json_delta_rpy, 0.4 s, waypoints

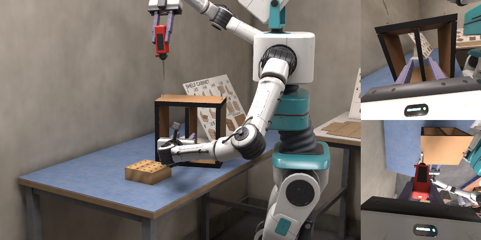R 513 -12 479, 1 47 -88, -99 12 5, 42. L 391 99 127, 0 -100 0, -100 0 0, 50. Base. Camera -29 2007 605, 22 -95 -21, -97 -22 0

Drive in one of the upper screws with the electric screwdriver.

{"right": {"position": {"x": -2.8, "y": 12.1, "z": 6.1}, "rotation": {"roll": 2.0, "pitch": -3.1, "yaw": 6.1}, "grip": 0.25}, "left": {"position": {"x": -0.3, "y": 0.0, "z": -0.1}}}
